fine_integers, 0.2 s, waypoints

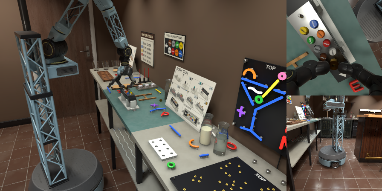R 473 -262 1012, 0 0 -100, -67 75 0, 15, tips 0 -21 158, 30 124 157, 0 17 161, -30 125 157. Base. Camera -291 -1567 1554, 54 76 -37, 81 -58 0
47336,-26159,101228,11184,-29357,61,1472,0,-2079,15842,3034,12423,15702,0,1723,16059,-3034,12455,15681,0,0,0

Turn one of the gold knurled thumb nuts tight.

47276,-26062,101215,9267,-30015,61,0,0,-1942,15643,3034,12226,15898,0,1312,15806,-3034,12258,15877,4,-3,4
